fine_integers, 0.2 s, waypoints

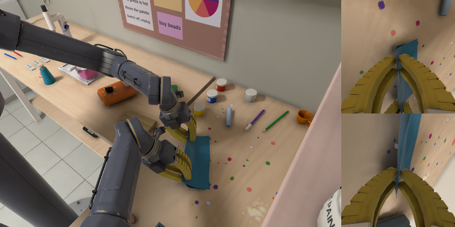R 627 -84 37, 60 -10 -80, 78 -15 60, 3. L 659 65 34, 38 -7 -92, 91 -16 38, 2. Camera 594 -453 697, 0 70 -72, 100 -7 -6
62741,-8354,3698,19903,16597,5683,262,65859,6543,3413,21632,18091,3604,220

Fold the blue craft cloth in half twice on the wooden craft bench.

61725,-8146,2733,19384,16182,6138,546,65015,6702,2461,21444,17954,3735,3513
